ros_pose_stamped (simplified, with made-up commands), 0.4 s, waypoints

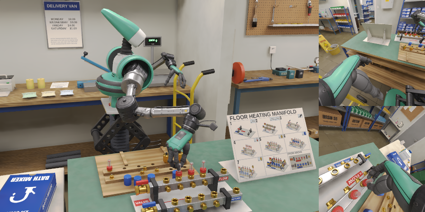R 70 -767 148, 0 0 -100, -93 -37 1, 8, tips 14 34 125, 25 57 126, 6 56 125, -10 43 56, -22 42 51. L 336 22 263, -39 -38 -84, -66 75 -3, 96, tips 15 12 123, 21 -106 124, 4 -106 125, -13 -107 122, -28 -104 102. Base. Camera -313 -1709 724, 29 90 -31, 95 -30 1
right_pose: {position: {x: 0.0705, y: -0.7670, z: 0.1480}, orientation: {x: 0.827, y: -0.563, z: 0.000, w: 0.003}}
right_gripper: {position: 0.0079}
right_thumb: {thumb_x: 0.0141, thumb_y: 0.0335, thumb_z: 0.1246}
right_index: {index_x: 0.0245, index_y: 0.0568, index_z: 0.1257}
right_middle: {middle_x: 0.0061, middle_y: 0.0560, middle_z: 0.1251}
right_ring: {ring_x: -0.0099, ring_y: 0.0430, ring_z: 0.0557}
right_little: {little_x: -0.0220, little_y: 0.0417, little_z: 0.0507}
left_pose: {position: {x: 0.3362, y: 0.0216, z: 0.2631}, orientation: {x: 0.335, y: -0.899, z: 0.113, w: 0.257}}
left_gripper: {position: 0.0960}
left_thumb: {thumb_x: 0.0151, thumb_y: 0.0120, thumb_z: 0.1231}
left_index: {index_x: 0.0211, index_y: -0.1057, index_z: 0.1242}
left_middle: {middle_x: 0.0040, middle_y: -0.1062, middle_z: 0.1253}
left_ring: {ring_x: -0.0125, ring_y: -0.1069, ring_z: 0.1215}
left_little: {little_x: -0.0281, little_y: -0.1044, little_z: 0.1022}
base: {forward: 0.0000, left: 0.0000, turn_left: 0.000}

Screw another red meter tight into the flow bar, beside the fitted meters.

right_pose: {position: {x: 0.0699, y: -0.7665, z: 0.1481}, orientation: {x: 0.970, y: -0.241, z: 0.002, w: -0.001}}
right_gripper: {position: 0.0159}
right_thumb: {thumb_x: 0.0143, thumb_y: 0.0291, thumb_z: 0.1244}
right_index: {index_x: 0.0245, index_y: 0.0627, index_z: 0.1254}
right_middle: {middle_x: 0.0061, middle_y: 0.0621, middle_z: 0.1249}
right_ring: {ring_x: -0.0099, ring_y: 0.0421, ring_z: 0.0567}
right_little: {little_x: -0.0217, little_y: 0.0417, little_z: 0.0506}
left_pose: {position: {x: 0.3361, y: 0.0216, z: 0.2633}, orientation: {x: 0.335, y: -0.899, z: 0.113, w: 0.256}}
base: {forward: -0.0001, left: 0.0000, turn_left: 0.000}
